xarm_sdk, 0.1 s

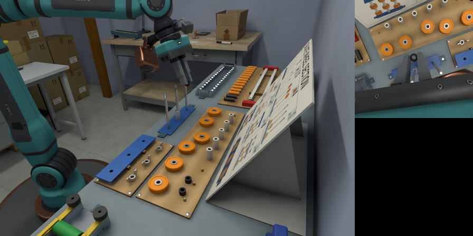R 595 188 159, 37 -7 -92, -17 -98 1, 15. Camera 869 -404 397, -41 77 -49, 90 43 -6
arm.set_servo_cartesian([594.5, 187.5, 159.4, 179.6, -22.4, -9.9])
arm.set_gripper_position(113)

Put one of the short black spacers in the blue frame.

arm.set_servo_cartesian([561.9, 247.0, 161.9, 179.9, -22.1, -9.8])
arm.set_gripper_position(54)
